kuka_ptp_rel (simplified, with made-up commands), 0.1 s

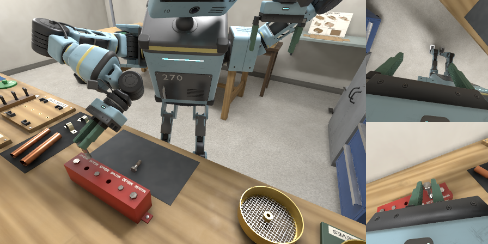R joints 141 32 -116 115 -135 98 119, 600 -234 154, 72 -50 -48, -58 -82 -1, 21. L joints 27 129 43 116 -38 99 -132, 323 287 352, 0 0 -100, 0 -100 0, 110. Torso joints 355. Base. Camera 968 60 504, -81 -5 -58, -8 100 2

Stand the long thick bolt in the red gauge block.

R: PTP_REL {A1 -0.41, A2 -0.78, A3 -1.11, A4 -0.23, A5 -2.20, A6 0.96, A7 0.87}
R: GRIP(0.2)
